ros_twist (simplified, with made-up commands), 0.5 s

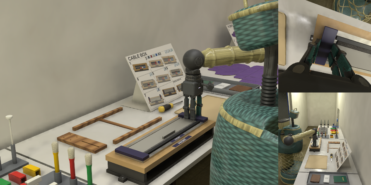R 518 -158 99, -1 0 -100, -27 96 0, 35. Base. Camera -621 964 698, 77 -57 -30, -60 -80 -2

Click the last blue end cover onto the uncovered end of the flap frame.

twist: {linear: {x: 0.000, y: 0.002, z: 0.002}, angular: {x: 0.00, y: -0.01, z: 0.00}}
gripper: {position: 0.025}
cmd_vel: {linear: {x: 0.000, y: 0.000}, angular: {z: 0.000}}
